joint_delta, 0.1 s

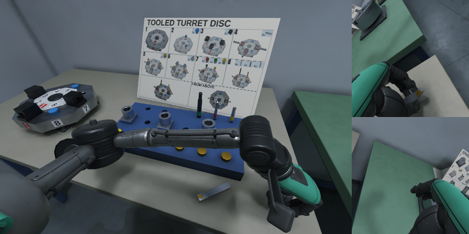R joints 140 87 -80 118 85 -112 48, 372 -401 306, 0 1 -100, 90 -43 0, 96, tips 15 -12 123, 21 106 124, 4 106 125, -13 107 122, -28 104 102. L joints 72 17 -75 113 65 -68 5, 339 -149 -5, 0 0 -100, -9 100 0, 10, tips 15 -33 124, 24 -58 126, 5 -59 126, -10 -40 60, -21 -40 55. Torso joints 217. Base. Head 17 32. Camera 155 26 381, 72 25 -65, 29 -96 -5

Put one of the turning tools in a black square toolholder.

R500499500501500499502500 L527542546549530458536490t503475490i497513495m500513494r500499497l500500499 B500500500
